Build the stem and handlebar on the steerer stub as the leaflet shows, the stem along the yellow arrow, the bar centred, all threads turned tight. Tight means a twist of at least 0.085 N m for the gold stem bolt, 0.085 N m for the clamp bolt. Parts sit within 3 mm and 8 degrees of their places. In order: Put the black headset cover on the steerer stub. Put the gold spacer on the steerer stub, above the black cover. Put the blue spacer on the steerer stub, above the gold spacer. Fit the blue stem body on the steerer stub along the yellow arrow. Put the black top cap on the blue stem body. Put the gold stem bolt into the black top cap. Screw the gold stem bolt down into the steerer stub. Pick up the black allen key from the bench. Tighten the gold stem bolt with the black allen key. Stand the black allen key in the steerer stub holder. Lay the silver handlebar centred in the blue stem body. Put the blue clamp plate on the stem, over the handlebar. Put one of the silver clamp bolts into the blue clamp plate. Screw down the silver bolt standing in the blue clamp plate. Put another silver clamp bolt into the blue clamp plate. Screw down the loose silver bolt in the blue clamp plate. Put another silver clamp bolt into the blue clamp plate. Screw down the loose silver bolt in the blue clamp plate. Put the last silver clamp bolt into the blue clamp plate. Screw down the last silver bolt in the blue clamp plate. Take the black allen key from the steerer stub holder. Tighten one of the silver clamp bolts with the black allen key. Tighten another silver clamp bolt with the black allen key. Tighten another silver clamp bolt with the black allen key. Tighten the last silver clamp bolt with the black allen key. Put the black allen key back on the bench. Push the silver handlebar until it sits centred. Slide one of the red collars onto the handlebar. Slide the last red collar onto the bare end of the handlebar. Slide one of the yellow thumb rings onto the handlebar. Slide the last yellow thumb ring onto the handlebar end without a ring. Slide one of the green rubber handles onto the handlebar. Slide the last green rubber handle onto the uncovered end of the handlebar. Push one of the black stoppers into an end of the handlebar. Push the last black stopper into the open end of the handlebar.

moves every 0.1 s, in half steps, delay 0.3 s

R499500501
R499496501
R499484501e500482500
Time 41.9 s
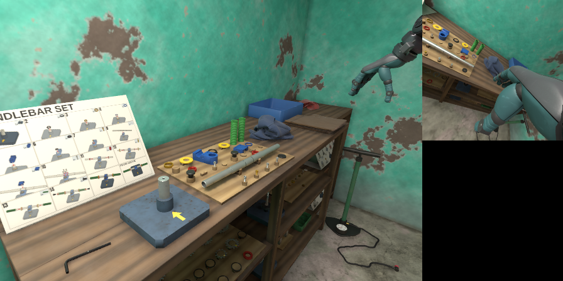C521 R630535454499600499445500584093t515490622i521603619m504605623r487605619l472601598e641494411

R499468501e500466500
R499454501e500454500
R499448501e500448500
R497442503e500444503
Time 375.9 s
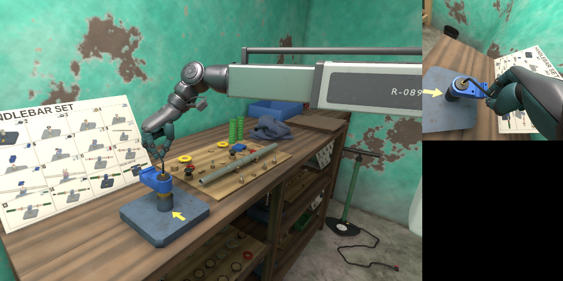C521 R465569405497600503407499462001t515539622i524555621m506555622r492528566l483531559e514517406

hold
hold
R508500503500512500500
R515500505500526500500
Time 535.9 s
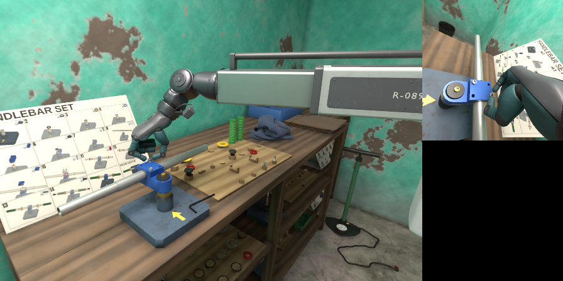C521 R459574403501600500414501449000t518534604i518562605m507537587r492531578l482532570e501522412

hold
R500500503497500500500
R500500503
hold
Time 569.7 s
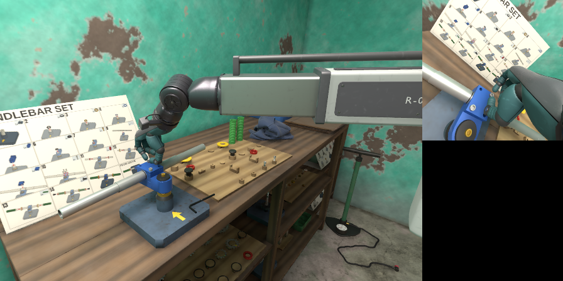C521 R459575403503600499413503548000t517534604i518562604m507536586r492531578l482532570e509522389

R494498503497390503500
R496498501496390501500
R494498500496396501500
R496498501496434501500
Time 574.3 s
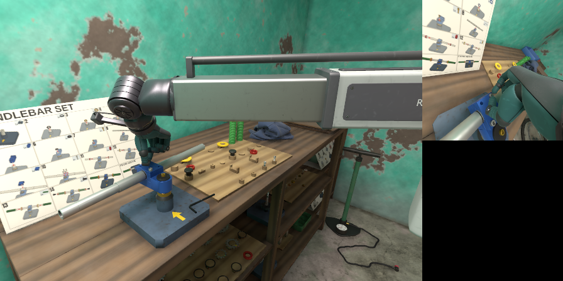C521 R460575402502600499515501599000t515534604i519559604m507532570r493528565l484531557e484523371

R501498504499458501500i500501500m500502507r499503507
R501500504499420501500m500502505r500502505l500501504
R504500504499404501500m499503506r500502504l500501502
R501500504499400501500r500501503l500501502
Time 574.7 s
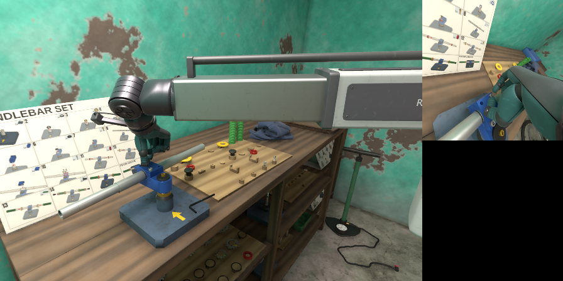C521 R460575402502600499501501600000t517534604i518561605m507533579r492529573l482531565e487522372

R500498506500400503500m499503504l500501505
R500498506500400503500m500501503
R500500506497400503500l500500502
R498500507497400503500l500500501
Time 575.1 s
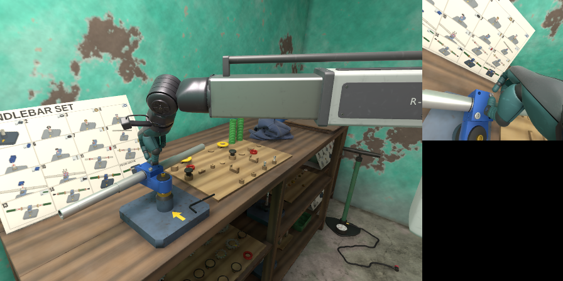C521 R460575403503600499434502575000t517534604i519562605m506536584r492531577l482532568e504522380

R497498506497400503500
R496498504497400503500
R494498503497400503500
R494498503496400501500
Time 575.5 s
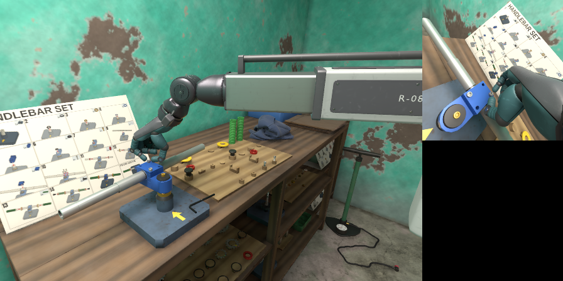C521 R459575403502600500400502509000t517534604i519562605m506536586r492531578l482532570e510522397

R496498501496400501500
R496498501496406501500
R496498501497442500500
R499498501497480500500
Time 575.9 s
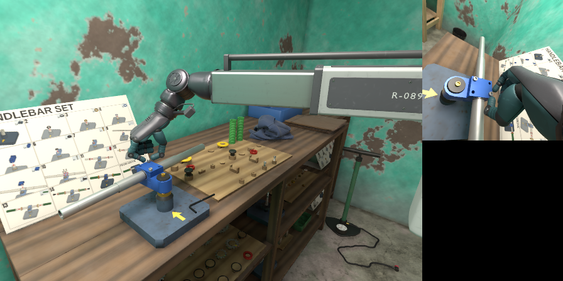C521 R458575403501600500422501438000t517534604i519562605m506536586r492531578l482532570e500522413

hold
hold
R503500497
R503500494t500502500i500498500
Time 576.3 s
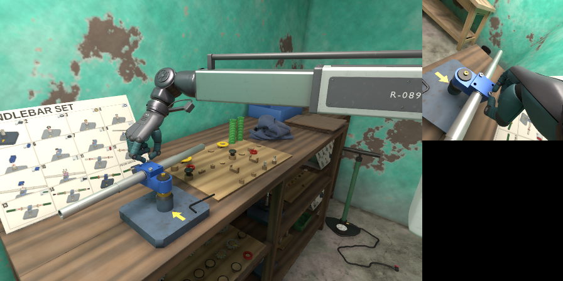C521 R457575403500600499440499420000t517534604i519562605m506536586r492531578l482532570e494523418

Rt501505500i501495499
hold
R501498501t500503500i500495499
Rt500498500i500495499
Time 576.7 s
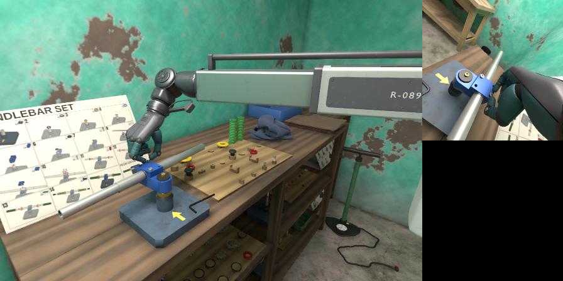C521 R458575402500600499440499420000t517536604i519560604m506536586r492531578l482532570e494523417

Rt500498499i500499499
Rt501501498i501498499m500500499r500499498l500500499
Rt501504498i501498498m500498496r500499496l501499497
R503500503501506499500t500505498i500497498l502499496
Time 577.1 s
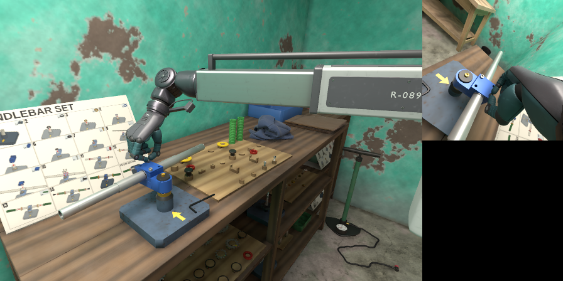C521 R458575402500600499440499420000t517536604i519555603m506536586r492531578l482532570e494523417

R503500503501544499500t500505498i500496498m500498496r500499496l502499496
R503500503500584500500m500498496r500499496l502500496
R504500502500602500500m500498496r500499496l501499496
R504500502500606500500m500499496r500499496l501499496
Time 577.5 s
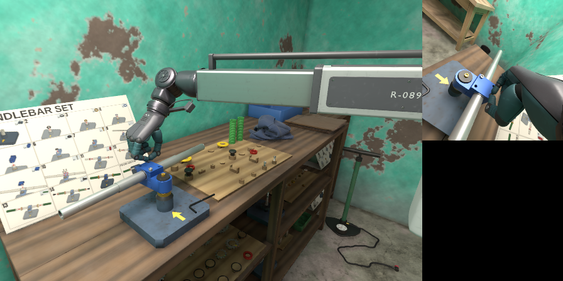C521 R458575402501600499429500429000t518538604i520555602m506534583r492530575l483531566e497522415

R504502502501606501500m500499496r500499496l501499496
R503502500503606500500m500499496r500499496
R501502499503606500500t502504497m500499496r500499496
R501500499504598502500m500499496r500499496l500501499
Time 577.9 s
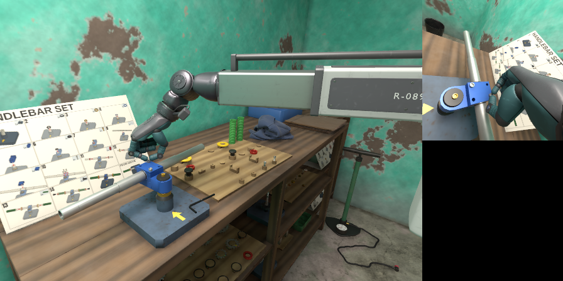C521 R459575403502600498400502500000t516538604i519555603m507533578r492529570l484530561e509522399

R500500500504560502500
R499500501503522500500m500500497r500500497l500501499
hold
hold
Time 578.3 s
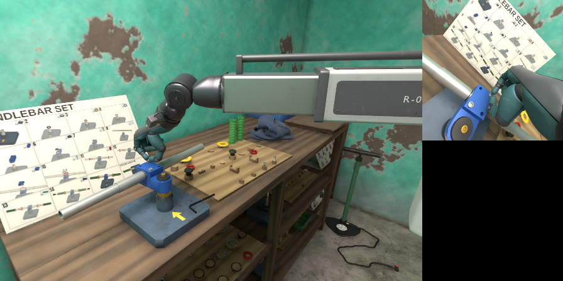C521 R459575403501600499421502561000t516538604i519555603m507531573r492528567l484530558e507522384

Rt503503498i501497498
Rt501501499i500499499r500500499
Rt500499500i500501500m500500501r500500501
hold
Rt500498500
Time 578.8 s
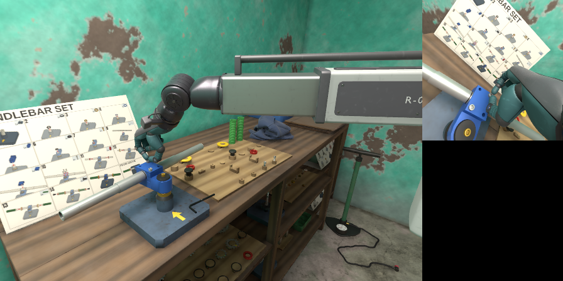C521 R459575403501600499422502563000t516538604i520555603m507532571r492528566l483531557e507522383

Ri500502501
Rt500496501i499503501r500500499
Rt501496500i499506501m500501503r500500503l500500502
Rt501498500m500502507r499501506l499501509
R501500501m500501505l499501507
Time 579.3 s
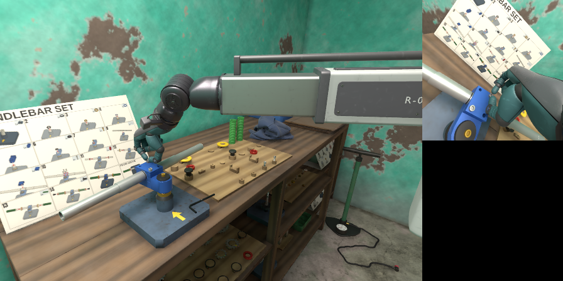C521 R459575403501600499422502563000t516536604i519556603m507532572r492528567l483531557e507522383

R501500501500492500500t501501500m500503509l499500504
R500500503500456500500r500501503l500500505
R500500506497416500500m499502506r500501503
R500500508497398500500r500501503
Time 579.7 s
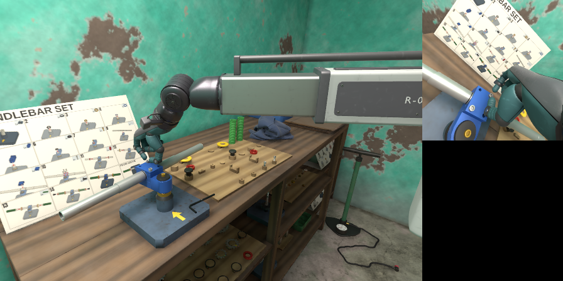C521 R459575403501600499421502562000t517533604i518562604m507533578r492529573l482531564e507522383

R497498508499394501500m500501503r500501502l500501502
R496498504497394503500m500501502r500501502l500501502
R496498504496394501500l500501502
R496498504496394501500l500501502
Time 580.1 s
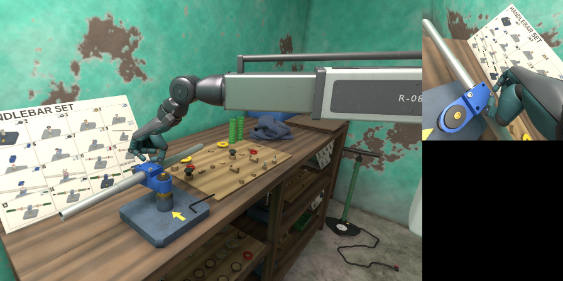C521 R459575403503600500400503505000t517534604i519562604m506535585r492530576l482531568e508522399

R494498503496402501500
R497498503497438500500
hold
hold
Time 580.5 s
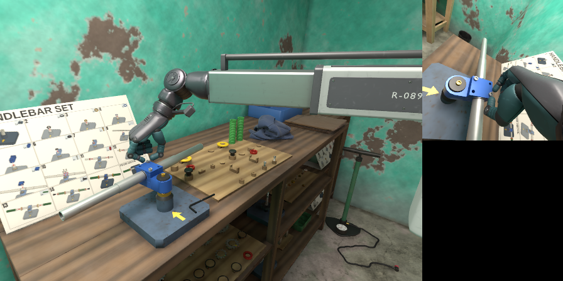C521 R457575403501600500427500432000t517534604i519562604m506536586r492531578l482532570e496523416

hold
R524496494
R551492488t500498500i499502501
R577490491t500497500
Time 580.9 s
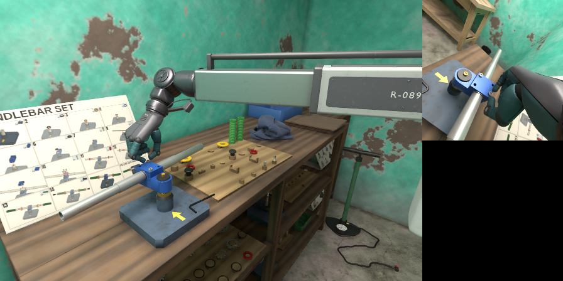C521 R457575403501600499440500420000t517534604i519562604m506536586r492531578l482532570e493522417

R592494502
R594504527i500501500
R589514551499502499500
R586518562
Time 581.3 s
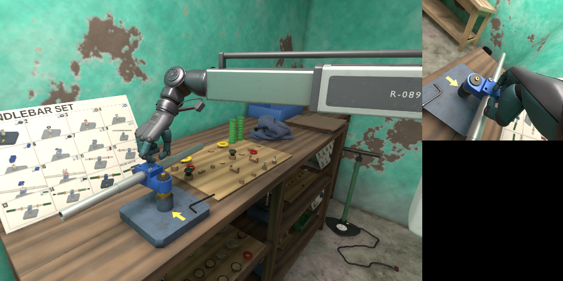C521 R470573401501600499440500420003t517532604i518563605m506536586r492531578l482532570e509521415

R584518564500502500500
R583518565501502499500
R583520565500502497500
R583520565500504497500
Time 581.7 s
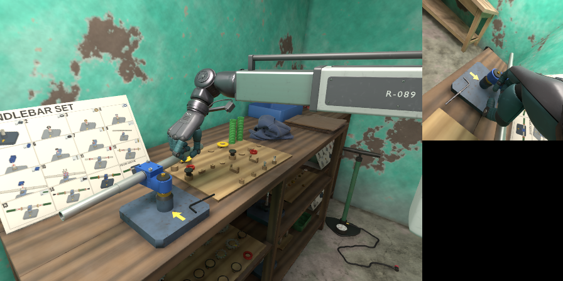C521 R489576411500600499439499421004t517531604i518564605m506536586r492531578l482532570e527524424

R584518564
R584518564500502500500
R583520565500502500500
R586520565500502497500
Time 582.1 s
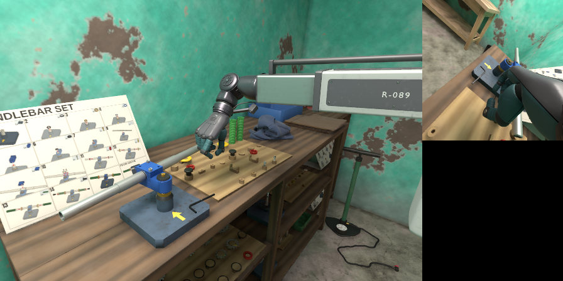C521 R505580423500600499437499422004t517531604i518564605m506536586r492531578l482532570e539527432

R586518565500502497500
R583518565501502499500
R583520565501502499500
R584520564500502497500
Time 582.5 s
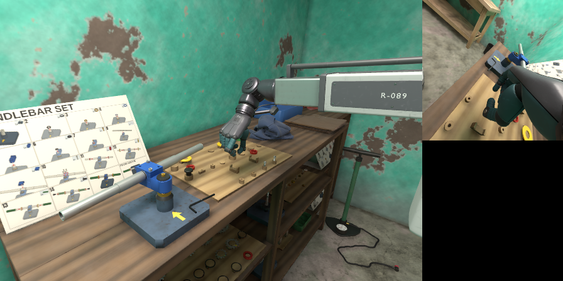C521 R526584438500600498435499424004t517531604i518564605m506536586r492531578l482532570e559531445

R577522559500504497500
R554532543
R528540524
R510526510
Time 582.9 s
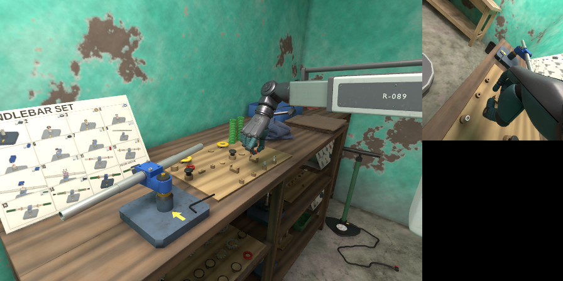C521 R544588451500600498434499425004t517531604i518564605m506536586r492531578l482532570e574535456

R503508503
hold
hold
R500510503
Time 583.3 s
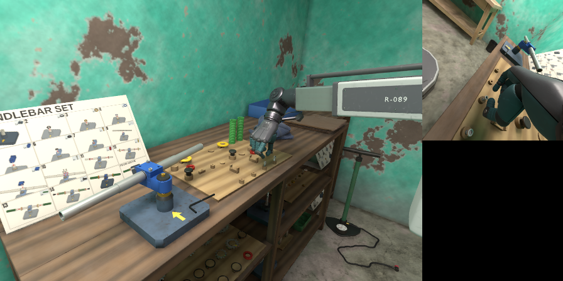C521 R550594455500600498433499426004t517531604i518564605m506536586r492531578l482532570e577539458

R499520501t500501500i500499500
R499524501501500501500
R499520501
R500512503
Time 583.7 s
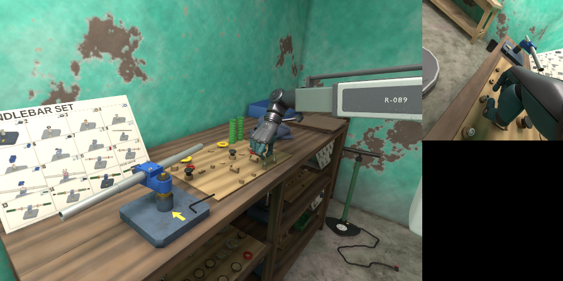C521 R550597455501600498433499426004t517531604i518564605m506536586r492531578l482532570e577541458

hold
hold
R500500500t500501500i500498500
Rt500505500i501495499
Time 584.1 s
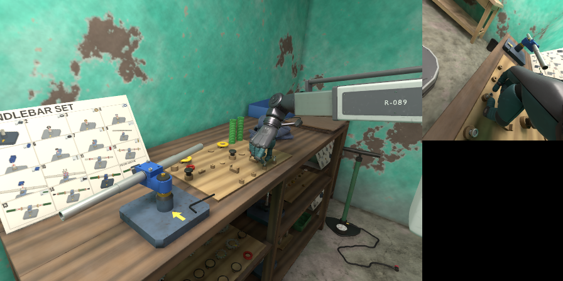C521 R550600455500600499433499426003t517532604i518563605m506536586r492531578l482532570e577543458

hold
Ri501495499
Rt500502500i500495499
Rt500502500i500495499
Rt500502500i500496499
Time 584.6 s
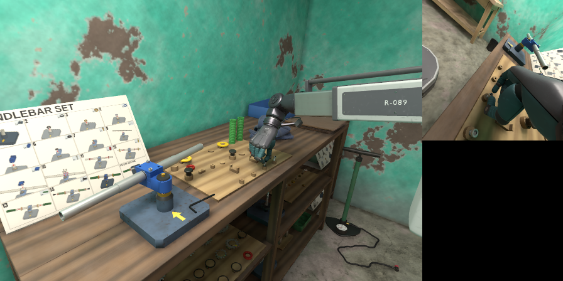C521 R550600455500600499433499426000t517536604i519558604m506536586r492531578l482532570e577543458

Rt500499499i500499499
Rt501502498i501497498m500499498r500499497l501500498
Rt501502497m500498496r500499496l501499496
Rt501504498i501496498m500498496r500499496
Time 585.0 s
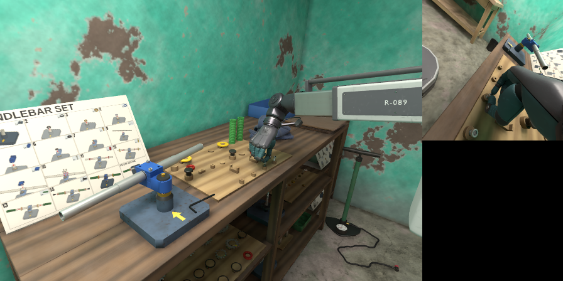C521 R550599455500600499433499426000t517537605i519554603m506536586r492531578l482532570e577543458

Rt500505498i501495497m500498496r500499496l501499496
Rm500498496r500499496l501500496
Rm500499496r500499496
Rm501499496r500499496l501500496
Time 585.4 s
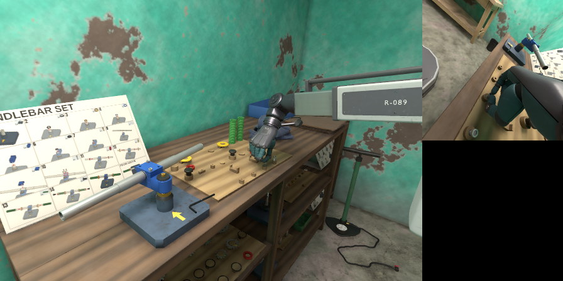C521 R550599455500600499433499426000t518538604i520554603m506534582r492530575l483531566e577543458

R501500501m501499496r500499496l501500496
R501492501m500499496r500499496
R500484503m500499496r500499496l500500497
R499480501m500500496r500500496l500500497
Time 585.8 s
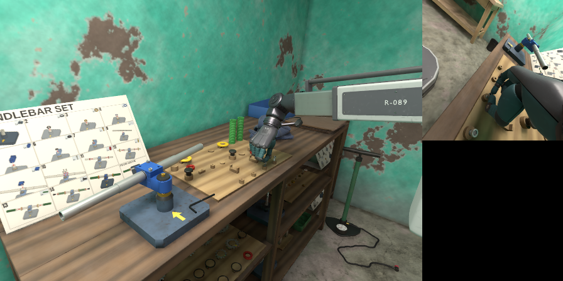C521 R550599455500600499433499426000t518538604i520554603m507532577r492529570l483531561e577543458

R500480500
R501488501
Rm500501498r500500497
hold
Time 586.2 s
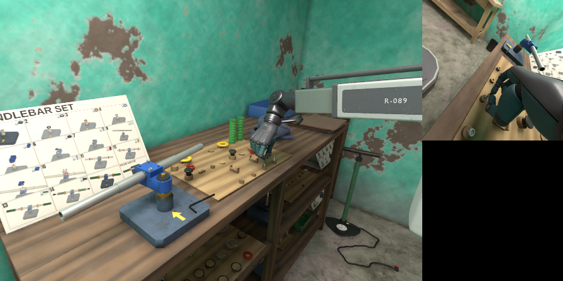C521 R550595455500600499433500426000t518538604i520554603m507532573r492528566l483531557e577540458

hold
R488488493
R471474481500502500500
R449472466500504500500
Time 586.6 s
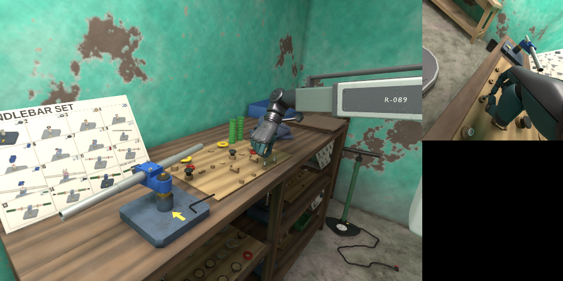C521 R550595455500600499433499426000t518538605i520554603m507533571r492528564l483531556e577539458

R429472454499506501500
R421472448499506501500
R420472446500508500500
R421472445500508500500
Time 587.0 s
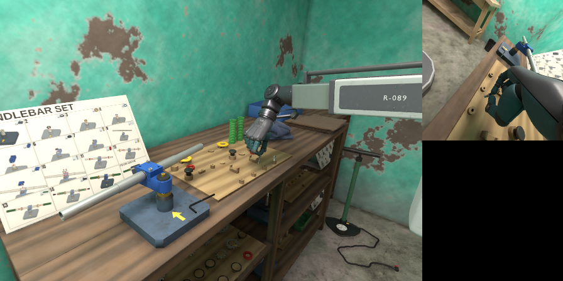C521 R539589448500600499431500427000t518538605i520554603m507533570r492528564l483531556e569535451

R421470445499506501500
R421472448499506501500
R421472448500506503500
R420472446500508503500
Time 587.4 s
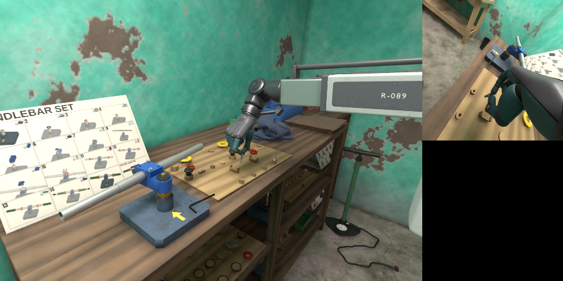C521 R521583436501600499428500431000t518538605i520554603m507533571r492528564l483531556e555529440

R420472446499508501500t501505496m500500499
R421470448499506501500
R421470448500506503500
R421472448499506501500
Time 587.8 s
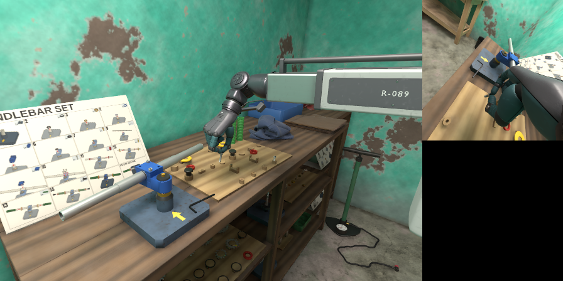C521 R503577424501600499424501435000t518538605i520554603m507533570r492528564l483531556e541524429

R421470448499506501500
R421470448500508503500
R421472448500508503500
R421472448499506501500
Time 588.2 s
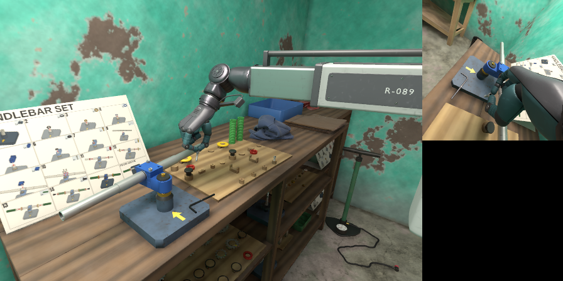C521 R486571412502600499422501438000t518538605i520554603m507533570r492528564l483531556e526519419

R427476451499506501500
R446496466
R469514482
R489512494499502501500i500496498
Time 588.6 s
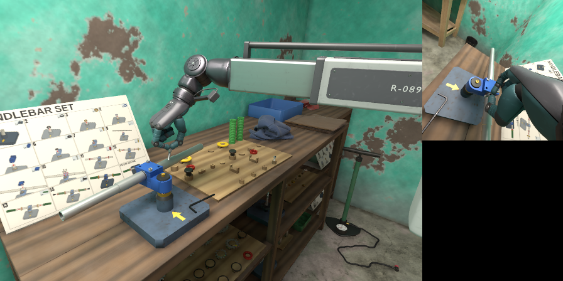C521 R468565400502600499418501442000t518538605i520554603m507533570r492528564l483531556e511514409

R497504500
hold
hold
R504500502500500497500
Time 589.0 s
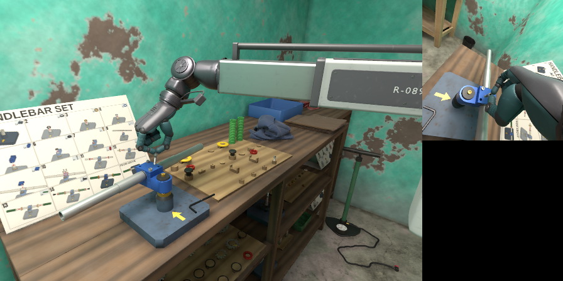C521 R464567397501600499418500443000t518538605i520554603m507533570r492528564l483531556e508516407

R507500502503500492500
R506500503503500489500
R506500503502500490500
R507500502502500490500
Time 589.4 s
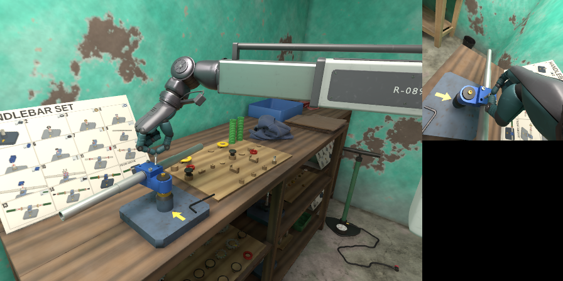C521 R465567397504600500418503443000t518538604i520554603m507533570r492528564l483531556e507515406

R507500502502500490500
R504500502502500493500
hold
hold
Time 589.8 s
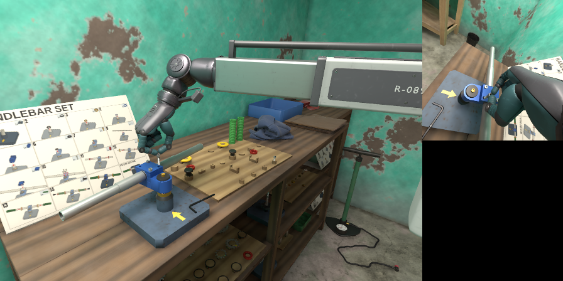C521 R466567397512599501418510443000t518538604i520554603m507533570r492528564l483531556e505514406

R500502503497500503500
R497504503494500505500
R497504503494500505500
R497504503
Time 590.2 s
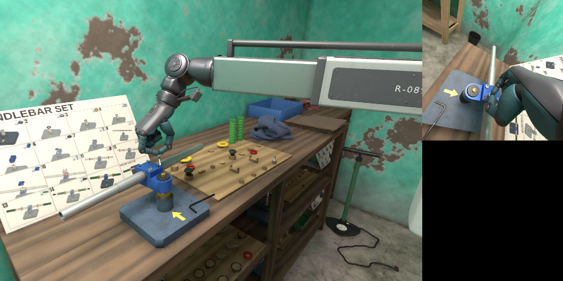C521 R466568397512599501418511443000t518538604i520554603m507533570r492528564l483531556e504514406

R500506503
R501506501
R501504501
hold
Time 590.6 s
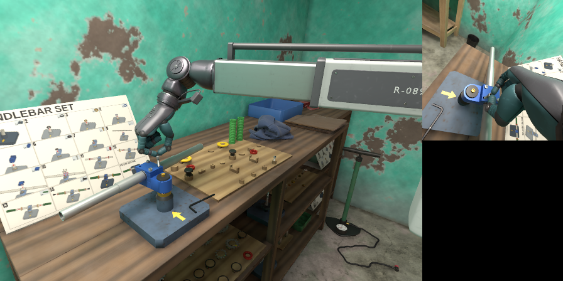C521 R466569397510600499418507443000t518538604i520554603m507533570r492528564l483531556e505516407

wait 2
R501504501
R501510501
R500512503
R500512503
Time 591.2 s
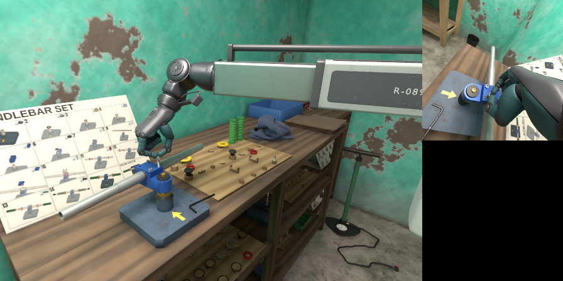C521 R466569397510600499418507443000t518538604i520554603m507533570r492528564l483531556e505517407

R501512501
R501512501
hold
hold
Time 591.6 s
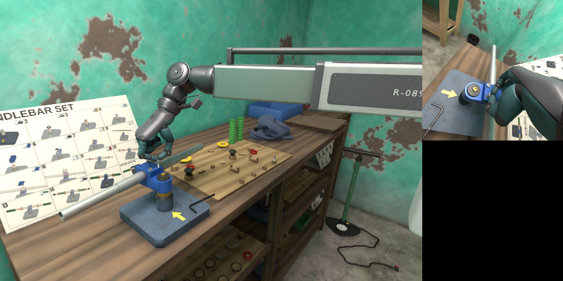C521 R466572397510599499418507443000t518538604i520554603m507533570r492528564l483531556e505519407

hold
Rt500503498i500498499r500500499
Rt500501500i500501500r500500499
Rt500499500r499500500
Rr499500500
Rt500498500i500501501r500500499
Rt500496500i499505501m500501507r500500503l500500506
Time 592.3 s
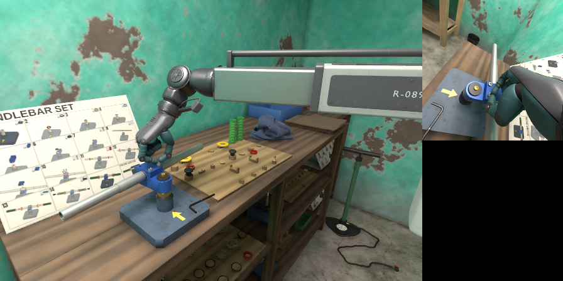C521 R466574397510600499418507443000t518538604i520555603m507533570r492528564l483531556e505520407

Rt500495501i499507501m500501511r500502506l500500505
Rt500497500m499502511r499502508l499500507
Rt499500500m499502509r500501505l499501509
Rm499502506r500501503
R500500503500494503500m500501503r500501503l500501505
R500500503500482506500m500501503r500501503l500501504
